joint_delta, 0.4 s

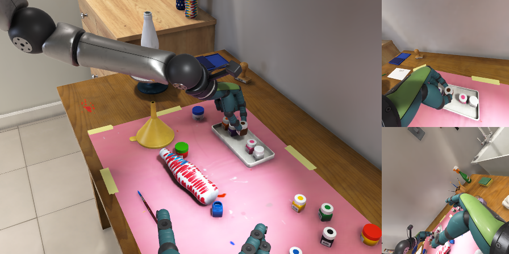R joints 22 16 -9 66 105 -49 1, 635 -124 245, 4 100 -4, 100 -4 -8, 96, tips 15 -12 123, 21 106 124, 4 106 125, -13 107 122, -28 104 102. L joints 27 12 -14 58 159 54 -80, 676 340 66, 42 -14 -90, -32 -95 0, 9, tips 15 -30 124, 16 -62 125, 6 -45 63, -10 -43 56, -22 -42 51. Camera 647 -408 611, -10 79 -60, 99 13 0

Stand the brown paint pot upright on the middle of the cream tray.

L520487495422473450533491t502483495i503517494m500500500r500501500l500500500
